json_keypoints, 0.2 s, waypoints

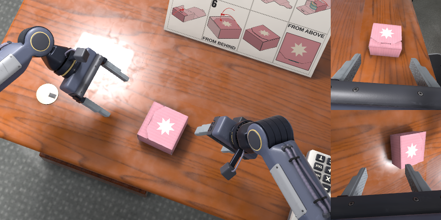R 475 -168 124, 10 45 -89, 20 86 46, 70. L 532 88 122, -17 -79 -59, -98 21 1, 90. Base. Camera 139 -130 1294, 31 7 -95, 22 -97 0
{"right": {"points": [462.1, -221.3, 230.7, 465.4, -206.4, 103.5, 483.7, -128.8, 144.7]}, "left": {"points": [552.6, 182.5, 192.4, 478.1, 99.0, 122.3, 585.7, 76.1, 121.7]}, "base": [0.0, 0.0, 0.000]}

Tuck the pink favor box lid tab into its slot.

{"done": true}
